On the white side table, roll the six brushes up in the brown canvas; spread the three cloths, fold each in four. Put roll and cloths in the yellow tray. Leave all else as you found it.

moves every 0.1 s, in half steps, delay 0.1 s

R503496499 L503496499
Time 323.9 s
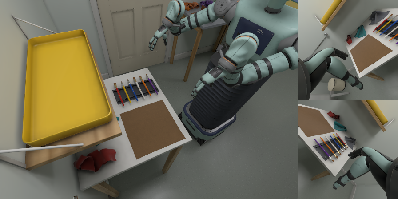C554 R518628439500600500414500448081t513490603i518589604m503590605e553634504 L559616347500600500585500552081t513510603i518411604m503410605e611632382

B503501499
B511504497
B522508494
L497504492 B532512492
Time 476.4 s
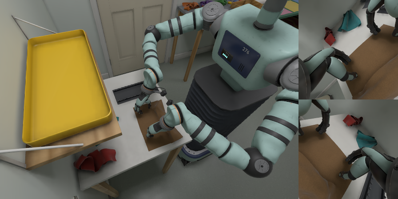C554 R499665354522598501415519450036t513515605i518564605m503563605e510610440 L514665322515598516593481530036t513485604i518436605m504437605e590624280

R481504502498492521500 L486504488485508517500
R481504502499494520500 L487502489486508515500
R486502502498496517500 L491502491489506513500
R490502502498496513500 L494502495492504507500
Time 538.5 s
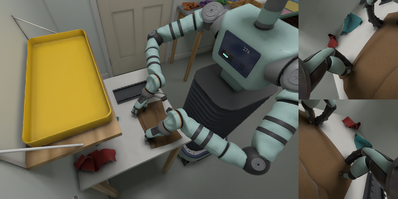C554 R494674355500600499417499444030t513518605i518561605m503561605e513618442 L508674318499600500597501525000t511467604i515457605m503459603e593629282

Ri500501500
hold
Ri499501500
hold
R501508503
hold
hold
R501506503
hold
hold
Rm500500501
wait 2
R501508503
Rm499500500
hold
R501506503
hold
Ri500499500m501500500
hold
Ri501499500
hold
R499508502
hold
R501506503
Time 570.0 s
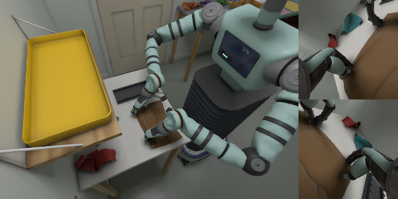C554 R494673355501600500417501444036t513515604i517564605m503564606e513617442 L508674318500600500597500525000t511467604i515457605m503459603e593629282

R507496504 L502490501
R505496503 L502492501
L502494501
R504498502
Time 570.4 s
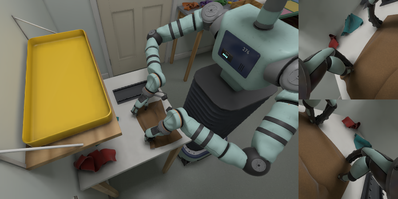C554 R495672356501600500417501444046t513510604i518568605m503569606e513617443 L508672318500600500597500525000t511467604i515457605m503459603e593629281

hold
hold
hold
R500500500
R498504499
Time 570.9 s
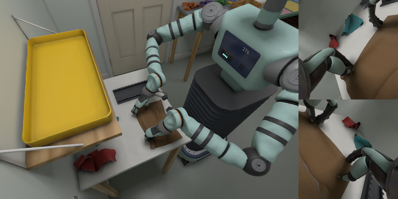C554 R495672356501600500417501444046t513510604i518568605m503569606e513617443 L508672318500600500597500525000t511467604i515457605m503459603e593629281

R498508499
R498508499499498502500
R500506500
Rm500501500
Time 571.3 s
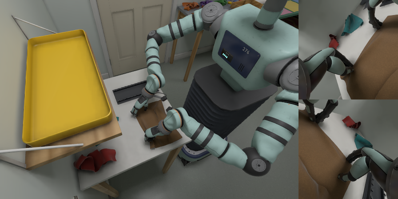C554 R494674355500600500417500444045t513510604i518568605m503568605e513618443 L508672318500600500597500525000t511467604i515457605m503459603e593629281

Ri500501500
hold
hold
R502502501
Rm500502501
Ri500502500
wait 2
Rt500504500i500497500m500498500
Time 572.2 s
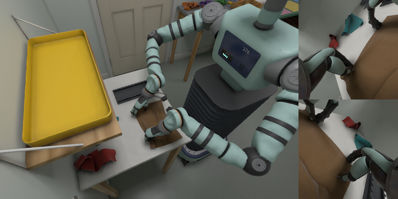C554 R494674355499600500417500444046t513510604i518569605m503568605e513618443 L508672318500600500597500525000t511467604i515457605m503459603e593629281

Rt500506500i500495500m500495500
R502500501
Ri500495500m500496500
Rt500504500i500495500m500496500
R501502503t500504500m500496500
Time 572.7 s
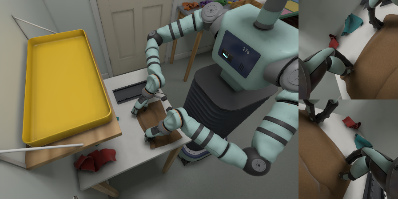C554 R494674355500600500417500444037t513514604i518564605m503563605e513618442 L508672318500600500597500525000t511467604i515457605m503459603e593629281

Rt500504500i500495500m500496500
Rt500504500i500496500m500496500
Rt500504500i500496500m500496500
Rt500504500i500496500m500496500
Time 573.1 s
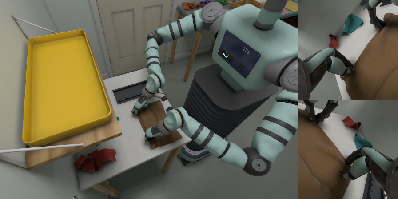C554 R494674355500600500417500444029t513517604i518559605m503558605e513618443 L508672318500600500597500525000t511467604i515457605m503459603e593629281

Rt500505500i500496500m500496500
R502502501t500505500i500496500m500496500
Rt500505500i500496500m500496500
Rt500505500i500496500m500496500
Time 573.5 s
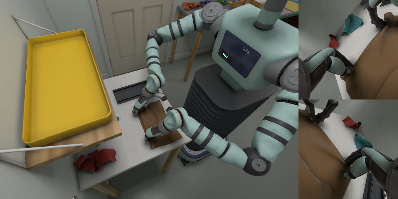C554 R494674355500600500417500444021t513521605i518555605m503554605e513618443 L508672318500600500597500525000t511467604i515457605m503459603e593629281

Rt500505500i500496500m500496500
Rt500506500i500496500m500496500
Rt500506499i500496500m500496500
Rt500507499i500495500m500496500
